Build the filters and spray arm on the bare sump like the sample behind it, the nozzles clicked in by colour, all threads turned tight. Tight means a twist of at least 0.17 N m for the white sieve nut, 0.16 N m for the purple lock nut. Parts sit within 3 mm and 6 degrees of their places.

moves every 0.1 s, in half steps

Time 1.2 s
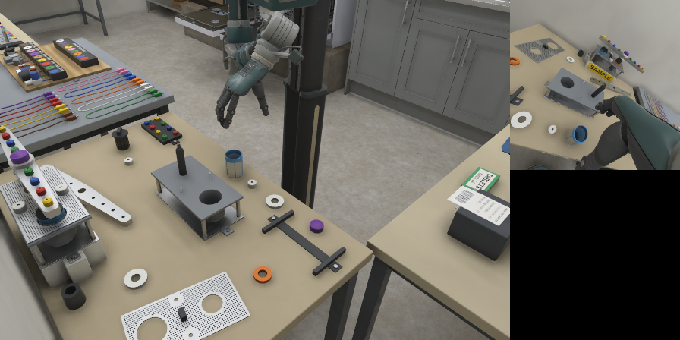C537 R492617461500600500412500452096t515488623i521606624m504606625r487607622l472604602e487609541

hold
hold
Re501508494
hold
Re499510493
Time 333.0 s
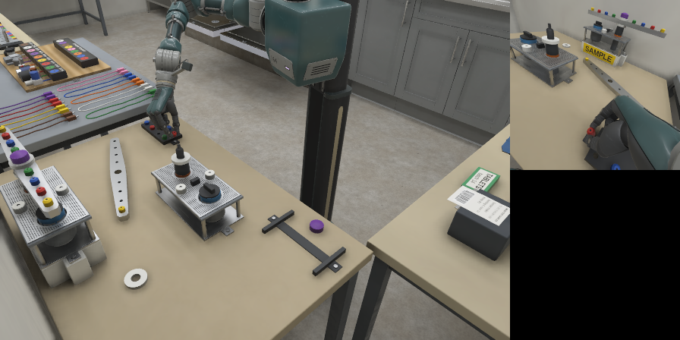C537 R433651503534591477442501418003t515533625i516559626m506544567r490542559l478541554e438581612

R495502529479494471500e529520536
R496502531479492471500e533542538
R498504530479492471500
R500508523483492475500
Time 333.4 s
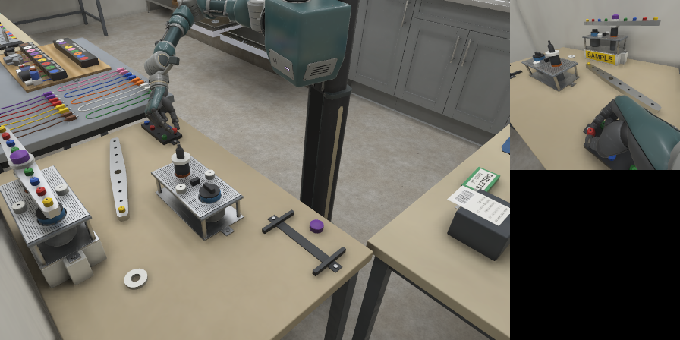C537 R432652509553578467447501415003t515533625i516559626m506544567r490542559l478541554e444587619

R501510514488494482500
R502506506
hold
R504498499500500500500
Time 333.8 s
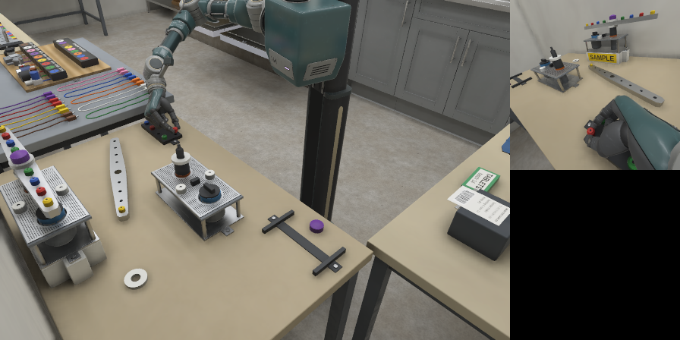C537 R432653511560571464449500414003t515533625i516559626m506544567r490542559l478541554e445590620

hold
R503504498
R502512496498500501500
R502520493500500503500
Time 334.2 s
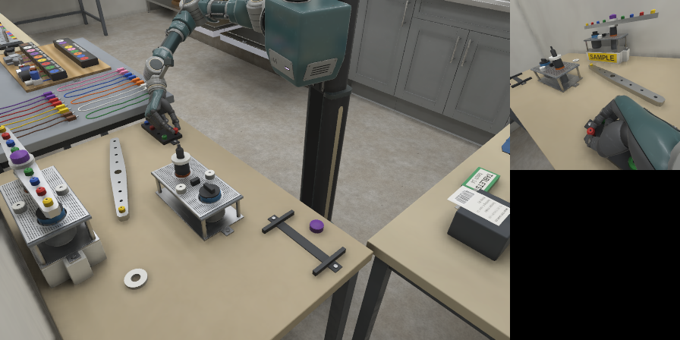C537 R432654511560571464449500414003t515533625i516559626m506544567r490542559l478541554e445590619

R503520495
R503516498
hold
R506514501t499509498i500493498l501500500
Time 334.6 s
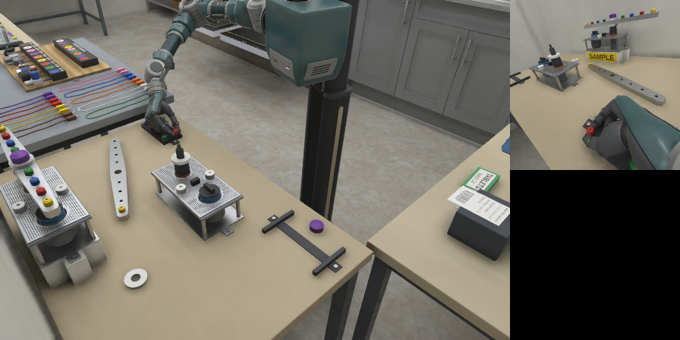C537 R432656510560571464449499414004t517532625i517558626m506544567r490542559l478541554e444591618

Rm500500499
Rt498511497i500492497m500500498r500500499l501500499
Rt499507498i500495498m500500499l500500499
Rt500501500i500499500m500500501r499500500l499500500
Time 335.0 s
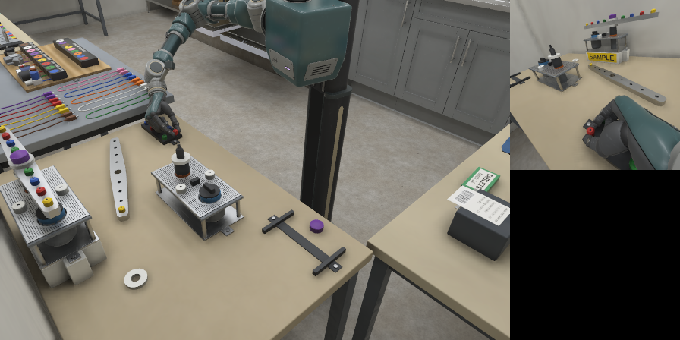C537 R432656510560571463449499414004t518532625i516558626m506544566r490542559l479541553e444592618

R504512502t500499500i500501500r500500501l500500501
Rt500499500i500502501
Rt499499499i499503500
Rt500499499i499505500
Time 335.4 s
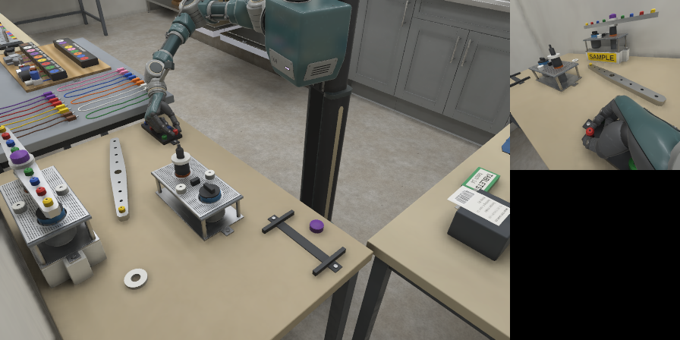C537 R432656510560571463449499414007t518529625i517557625m506544567r490542560l478541554e444592618

Rt499494499i498512500m500500502r500500502l500500501
Rt498494499i498514500l500499503
Rt498497500i497514501m500500502l500499504
Rt498501500i496514502m500500502r500500502l501499503
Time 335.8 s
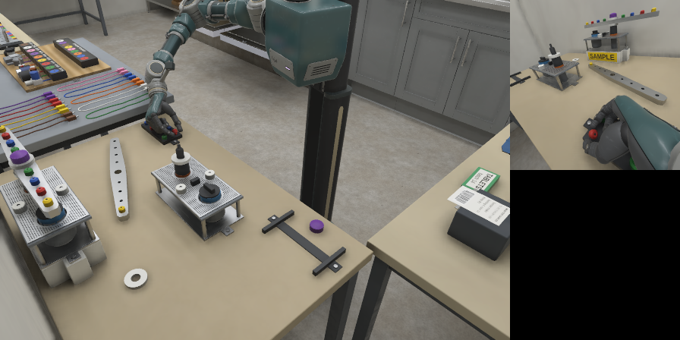C537 R432656510560571464449499414014t516524624i517561623m506544569r490541562l478540557e444592619

Ri496514502m500500502l501499502
Rt499502500i495515502m500500502r500500502
Ri495516503m500500502r500500502l500500501
R502508499i495516503m500500502
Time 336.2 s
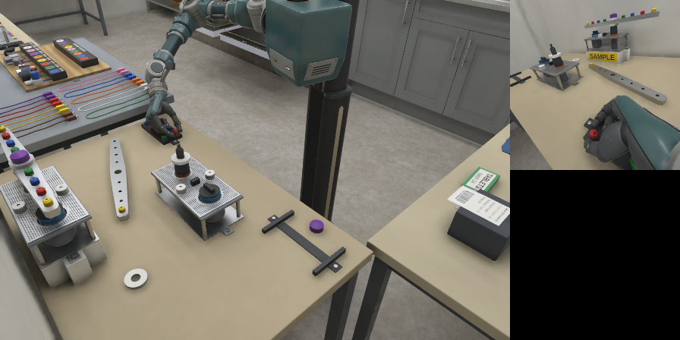C537 R432656511560571464449499414013t515526625i516564624m507544572r490541564l479539559e444592619

R502504499i495517503m500500502
R502494499r500499501
R502484499i496515502m500500502
R503474498
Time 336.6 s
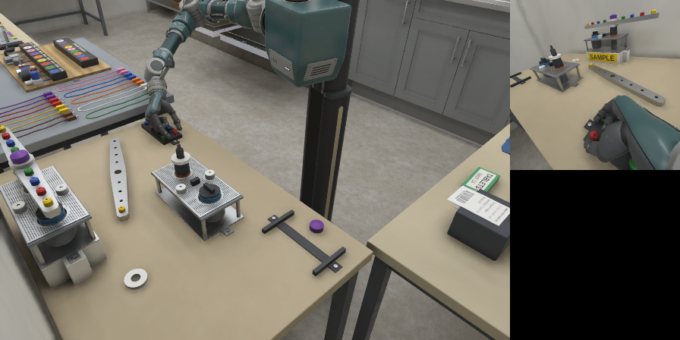C537 R432654510560572464449500414021t515526625i513580627m507544574r490541565l479539559e444591619

R502472499i498501500r500500501
R503482500i501490499
Ri502487499
hold
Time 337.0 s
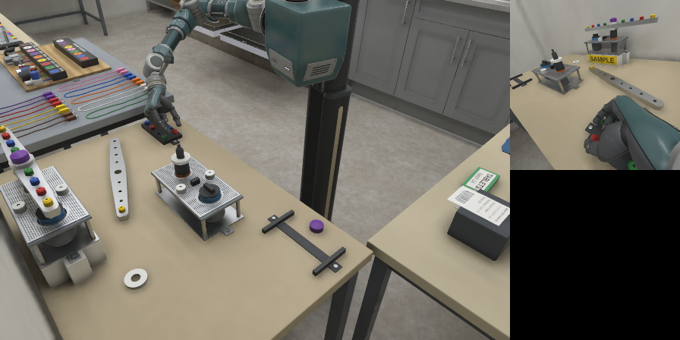C537 R432651511560572464449500414016t515526625i514571626m507544574r490541566l479539559e445589620

Ri501494499
Ri501499500
Rt500493501i501508501m499500508
Rt500480502i503521502m498509530
Rt500469500i506531500m497534546
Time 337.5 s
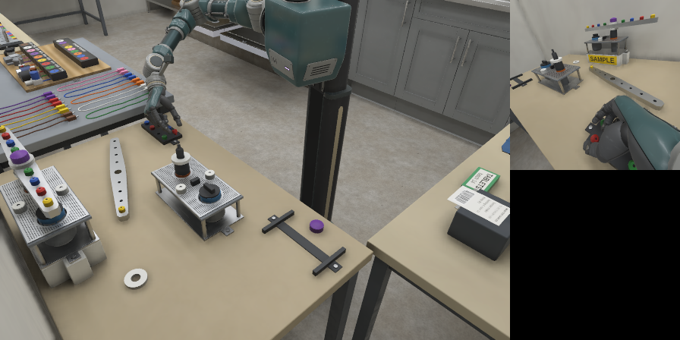C537 R432651511560572464449500414026t515519626i516577627m506544585r490541566l479539559e445589620

Rt500469497i505527497m499557540
Ri506518496m502553521
Rm503533505
Rm502513500
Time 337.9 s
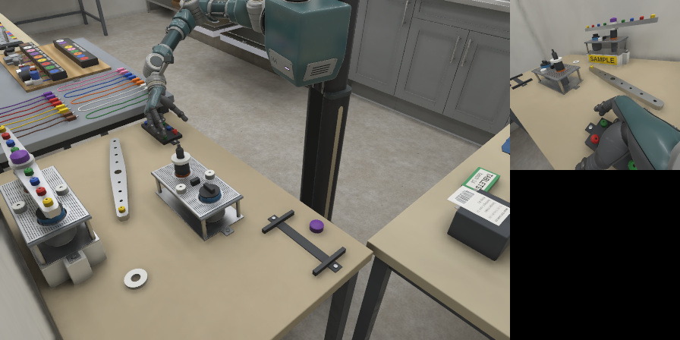C537 R432651511560572464449500414096t515489623i523601626m506602626r490541566l479539559e445589620

hold
hold
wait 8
R503490498501496504500t500511502i500497500m500495500
R505484496503492508500t500516502i500491500m500489500
